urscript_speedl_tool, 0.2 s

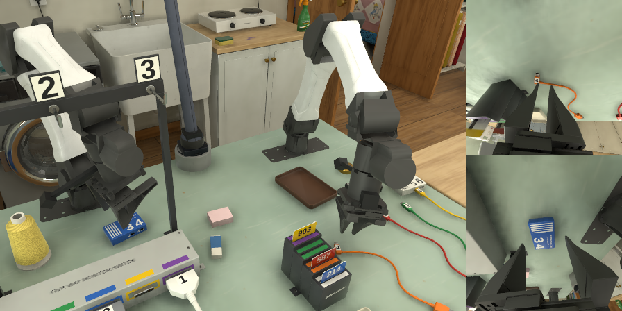R -247 549 606, 16 97 15, -69 0 72, 75. L 245 563 584, -10 95 -29, 99 8 -9, 22. Camera 607, 0 55 84, 100 -1 0

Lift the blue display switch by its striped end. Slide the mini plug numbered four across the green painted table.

speedl(in_tool([0.041, -0.011, 0.061, 0.01, 0.18, -0.02]), a=5) # right
rq_move(0) # right
speedl(in_tool([-0.002, -0.020, 0.029, -0.04, -0.13, -0.11]), a=5) # left
rq_move(182) # left
